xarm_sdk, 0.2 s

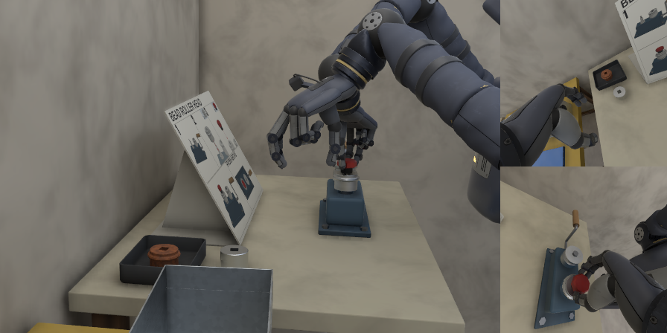R 400 -20 946, 0 0 -100, -46 -89 0, 34, tips 14 22 124, 24 71 125, 5 71 125, -10 43 56, -22 42 51. L 482 329 1022, 0 0 -100, -97 -24 0, 64, tips 15 -7 124, 23 -86 126, 6 -87 126, -10 -41 66, -21 -39 60. Camera 465 1237 1215, 11 -97 -22, -99 -12 2
right.set_servo_cartesian([400.0, -20.2, 946.5, 179.9, -0.2, -27.2])
right.set_gripper_position(300)
right.move_thumb(14.5, 21.8, 124.2)
right.move_index(23.7, 70.7, 125.2)
right.move_middle(5.3, 70.6, 125.5)
right.move_ring(-10.2, 42.8, 56.2)
right.move_little(-22.0, 42.0, 50.9)
left.set_servo_cartesian([482.0, 328.9, 1022.1, -179.9, 0.2, -75.9])
left.set_gripper_position(570)
left.move_thumb(15.2, -7.0, 124.3)
left.move_index(23.4, -86.2, 125.6)
left.move_middle(6.4, -86.7, 125.6)
left.move_ring(-10.0, -40.5, 65.9)
left.move_little(-21.3, -38.5, 59.5)

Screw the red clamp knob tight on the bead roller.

right.set_servo_cartesian([400.4, -19.6, 946.3, 179.8, 0.1, -26.5])
right.set_gripper_position(168)
right.move_thumb(16.5, 35.3, 120.7)
right.move_index(23.2, 63.7, 123.2)
right.move_middle(5.3, 63.6, 123.0)
right.move_ring(-10.4, 43.0, 56.1)
right.move_little(-21.6, 41.8, 51.1)
left.set_servo_cartesian([482.0, 329.1, 1021.9, -180.0, 0.2, -76.0])
left.set_gripper_position(568)
left.move_thumb(15.2, -7.3, 124.3)
left.move_index(23.9, -86.3, 125.6)
left.move_middle(6.3, -86.8, 125.6)
left.move_ring(-10.0, -40.5, 65.8)
left.move_little(-20.9, -38.6, 58.8)
